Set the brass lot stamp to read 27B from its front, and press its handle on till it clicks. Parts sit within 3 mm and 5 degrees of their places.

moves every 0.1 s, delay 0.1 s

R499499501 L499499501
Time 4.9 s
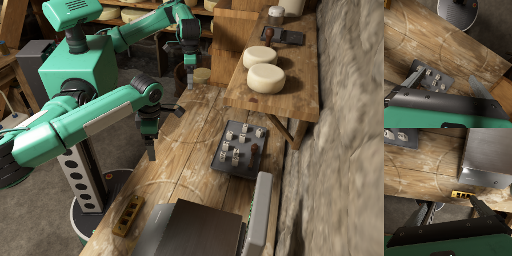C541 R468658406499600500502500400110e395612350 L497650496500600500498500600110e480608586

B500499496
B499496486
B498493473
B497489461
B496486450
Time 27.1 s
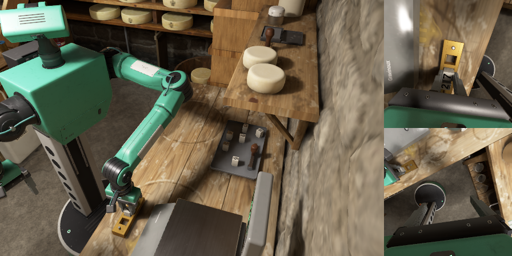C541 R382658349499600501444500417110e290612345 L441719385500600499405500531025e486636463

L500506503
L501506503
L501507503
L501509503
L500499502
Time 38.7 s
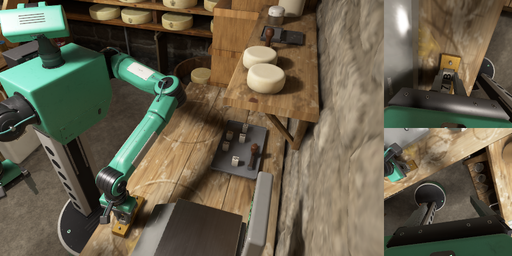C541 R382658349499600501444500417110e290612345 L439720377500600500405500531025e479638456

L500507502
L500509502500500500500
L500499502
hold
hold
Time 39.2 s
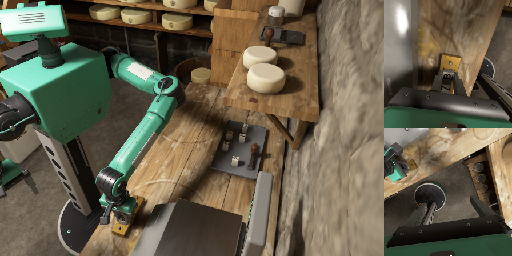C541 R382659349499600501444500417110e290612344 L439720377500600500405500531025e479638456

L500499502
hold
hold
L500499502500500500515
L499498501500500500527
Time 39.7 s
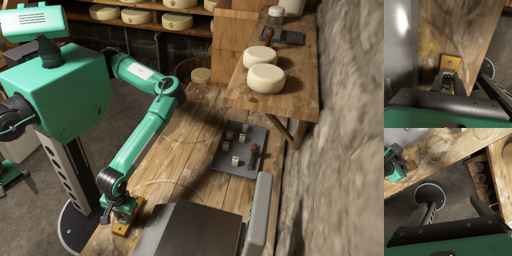C541 R382658349499600501444500417110e290612345 L439720377500600500405500531026e480638456

L501491502500501500500
L505481504500502500500
L517467512500506500500
L530457520500511500500
L542463527500515500500
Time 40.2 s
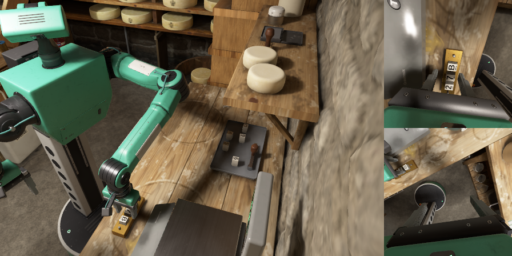C541 R382658349499600501444500417110e290612345 L446707381500600500408500540052e485631463

L549476531500517500500
L551489532500518500500
L551496532501518500500
L550499532501518500500
L550499532500519500500
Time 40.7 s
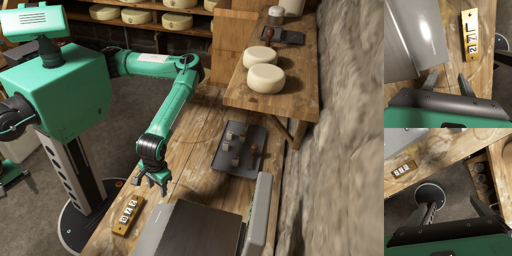C541 R382658349499600501444500417110e290612344 L474701398500600500427500568052e499629486

L551499533500519500500e516503538
L551499533500518499500e513502536
L551499533500518499500e511503534
L551500532501518500500
L551500532501518500500
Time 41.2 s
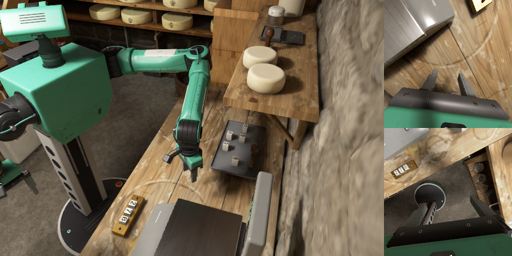C541 R382658349499600501444500417110e290612344 L502701415500600500455500589052e507631507

L550499532500519500500
L550499533500519499500
L551499533500518499500
L551499532500518500500
L551499532500519500500e501502516
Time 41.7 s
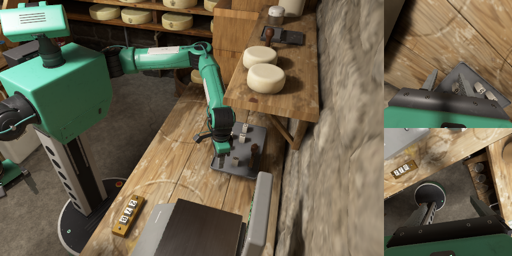C541 R382658349499600501444500417110e289612344 L530701432499600500488500599052e509634522

L550499532500519499500
L551498532500518499500
L550499532500518499500
L548500531501518499500
L539499525501515499500
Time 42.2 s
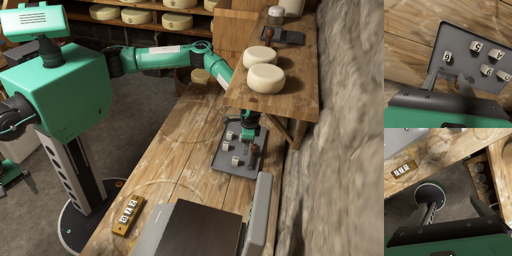C541 R382658349499600501444500417110e289612344 L558701449500600500523500597052e510637528

L528499518500510499500
L515499510500506499500
hold
L499499501
L499499501
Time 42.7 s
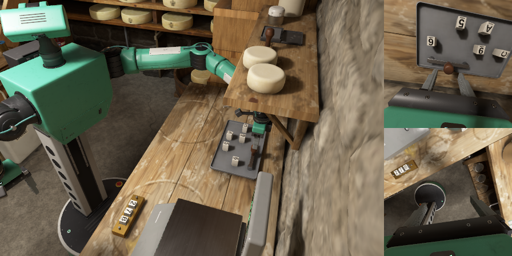C541 R382658349499600501444500417110e289612344 L566701454500600500533500594052e510638528

hold
hold
L499506502500499500500
L498514503500498501500
L498528503
L499537502
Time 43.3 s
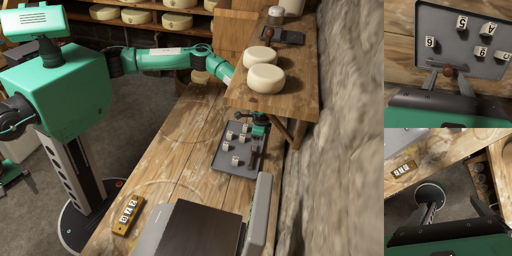C541 R382658349499600501444500417110e290612344 L566705454499600500531500595052e510639528

L499532502
L500519501500500499460
L499507501500500499460
L499501501500500500460
L499499501499500500471
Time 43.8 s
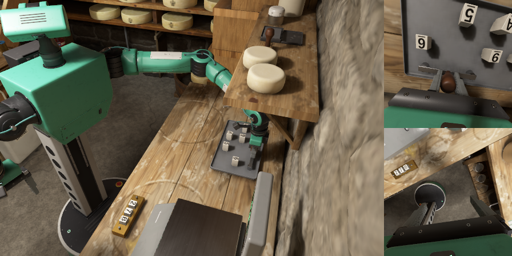C541 R382658349499600501444500417110e289612344 L566717454500600501531499595029e510646527

L499498501
L499491501
L500481501500500500500
L499465501e500483498
L498453500e499477499
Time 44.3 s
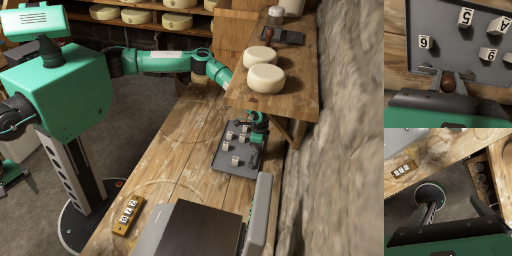C541 R382658349499600501444500417110e289612344 L566710454500600500531500595029e510642528

L495452498e499478497
L489460495
L475476486
L461490478
L452497473
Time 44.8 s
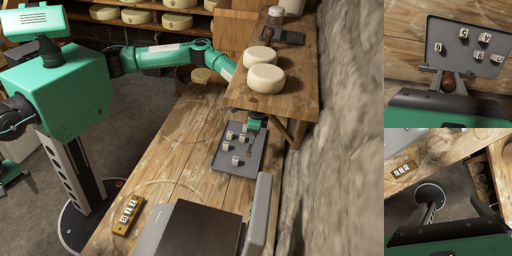C541 R382658349499600501444500417110e289612344 L556693448500600500531500595029e509633529

L448499471
L447500471
L447499470e499495484
L447498470e498493480
L447498471
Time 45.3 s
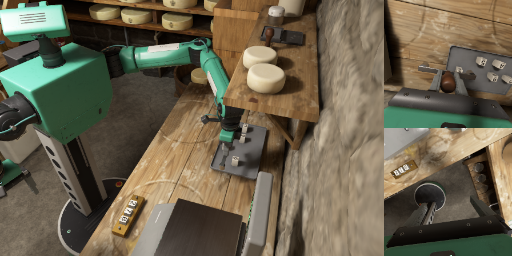C541 R382658349499600501444500417110e290612344 L527693432501600500531499595029e509630523

L447499471500500501500
L448499471
L447500471
L447499471e494497468
L448499471e492496466
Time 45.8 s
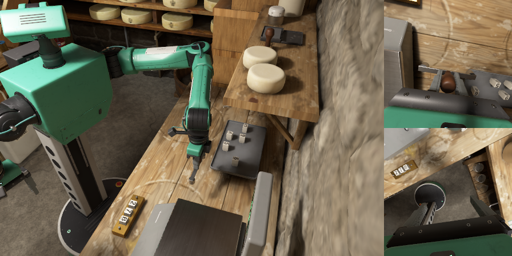C541 R382658349499600501444500417110e290612345 L501693417500600501531499595029e507629511

L448499471e489495462
L448499471
L448498471
L448501471
L448506472499500501500
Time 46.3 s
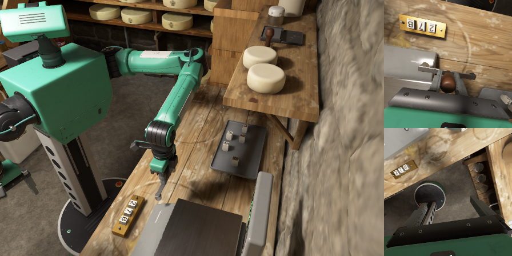C541 R382658349499600501444500417110e290612344 L473693400500600501531499595029e501627490

L448518472
L450530473
L459532478e478515464
L470526484e482513473
L485514493
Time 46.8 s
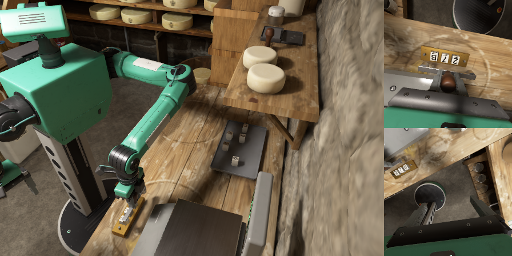C541 R382658349499600501444500417110e290612345 L446707384500600501531499595029e488634466

L495505499
hold
hold
hold
hold
